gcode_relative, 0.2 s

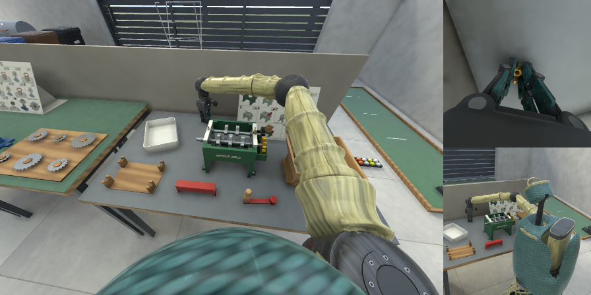R 941 -194 20, -1 0 -100, -69 72 1, 16. Base. Head -19 46. Camera 127 -27 601, 66 -23 -72, -32 -95 0

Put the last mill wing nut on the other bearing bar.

G91 G1 X0.0 Y0.0 Z0.0 A0.0 B0.0 C0.0 S0.3
